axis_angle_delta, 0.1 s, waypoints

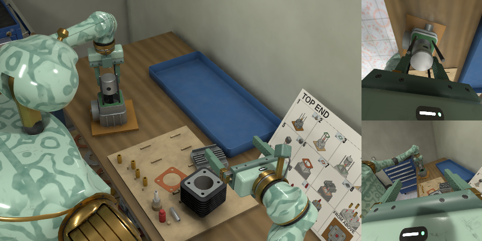R 423 -199 389, 24 97 -7, 97 -24 -9, 110. L 512 471 170, -1 0 -100, 90 -44 -1, 53. Base. Camera -153 -722 1109, 49 60 -64, 77 -64 -1

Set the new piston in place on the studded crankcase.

right position: 0.0 -0.1 0.1; rotation: 0.22 0.00 0.98 0.4
left position: 0.0 -0.1 -0.5; rotation: -0.16 -0.74 -0.65 0.9; gripper: 4.7
base: 0.0 0.0 0.0
